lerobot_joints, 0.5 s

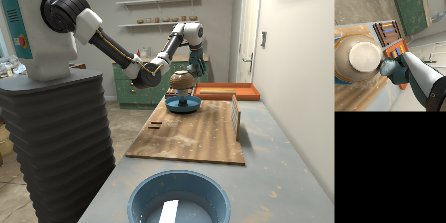R joints 33 23 95 32 -99 -49, 547 -358 190, 8 -35 -93, 68 71 -20, 0, tips 17 46 122, 22 59 125, 4 55 125, -13 51 122, -28 54 109. Torso joints 449. Base. Camera -405 -890 412, 73 58 -36, 60 -80 -5
{"j1.pos": 33.4, "j2.pos": 22.8, "j3.pos": 94.8, "j4.pos": 31.5, "j5.pos": -98.5, "j6.pos": -48.5, "grip.pos": 0, "thumb_x.pos": 16.9, "thumb_y.pos": 45.7, "thumb_z.pos": 121.5, "index_x.pos": 22.4, "index_y.pos": 58.7, "index_z.pos": 125.4, "middle_x.pos": 4.3, "middle_y.pos": 55.5, "middle_z.pos": 124.8, "ring_x.pos": -12.7, "ring_y.pos": 51.4, "ring_z.pos": 121.9, "little_x.pos": -27.9, "little_y.pos": 53.7, "little_z.pos": 109.3, "t1.pos": 448.8, "forward.pos": 0.0, "left.pos": 0.0, "turn_left.pos": 0.0}

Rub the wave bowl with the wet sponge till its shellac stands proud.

{"j1.pos": 33.4, "j2.pos": 21.9, "j3.pos": 95.9, "j4.pos": 30.8, "j5.pos": -98.9, "j6.pos": -51.1, "grip.pos": 0, "thumb_x.pos": 18.2, "thumb_y.pos": 66.7, "thumb_z.pos": 110.8, "index_x.pos": 20.2, "index_y.pos": 41.3, "index_z.pos": 118.4, "middle_x.pos": 4.4, "middle_y.pos": 48.0, "middle_z.pos": 121.2, "ring_x.pos": -12.7, "ring_y.pos": 51.5, "ring_z.pos": 122.0, "little_x.pos": -27.9, "little_y.pos": 53.7, "little_z.pos": 109.3, "t1.pos": 448.8, "forward.pos": -0.2, "left.pos": -0.3, "turn_left.pos": 0.0}
